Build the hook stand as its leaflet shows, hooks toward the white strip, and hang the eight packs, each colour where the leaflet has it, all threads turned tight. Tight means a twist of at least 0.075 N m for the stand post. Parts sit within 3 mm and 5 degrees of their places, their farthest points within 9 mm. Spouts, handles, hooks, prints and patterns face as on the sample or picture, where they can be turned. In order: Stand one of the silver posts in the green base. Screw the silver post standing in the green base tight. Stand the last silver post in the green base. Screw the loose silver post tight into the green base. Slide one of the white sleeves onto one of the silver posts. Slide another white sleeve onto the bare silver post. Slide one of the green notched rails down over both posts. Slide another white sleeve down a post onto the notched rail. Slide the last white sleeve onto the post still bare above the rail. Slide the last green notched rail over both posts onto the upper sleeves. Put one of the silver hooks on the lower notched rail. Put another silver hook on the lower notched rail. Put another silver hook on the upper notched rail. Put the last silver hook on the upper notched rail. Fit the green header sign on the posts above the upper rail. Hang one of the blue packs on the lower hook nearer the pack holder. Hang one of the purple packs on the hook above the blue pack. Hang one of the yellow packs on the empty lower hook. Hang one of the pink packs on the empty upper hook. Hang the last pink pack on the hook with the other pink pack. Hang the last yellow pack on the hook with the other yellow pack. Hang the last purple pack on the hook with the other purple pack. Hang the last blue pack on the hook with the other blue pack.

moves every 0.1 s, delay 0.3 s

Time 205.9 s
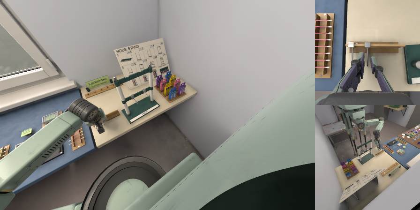C551 R416635330478592534584500555015e400575223

R500502501
hold
R500500500500501500485
hold
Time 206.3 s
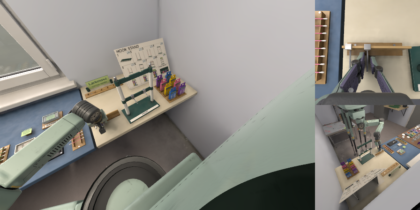C551 R415639331478591534584500555015e400578225

hold
hold
hold
hold
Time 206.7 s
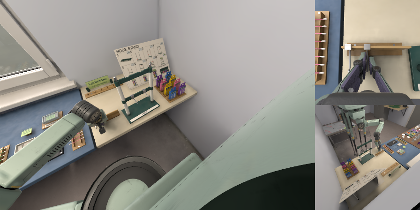C551 R415639332478591534584500554004e400578225

hold
hold
hold
hold
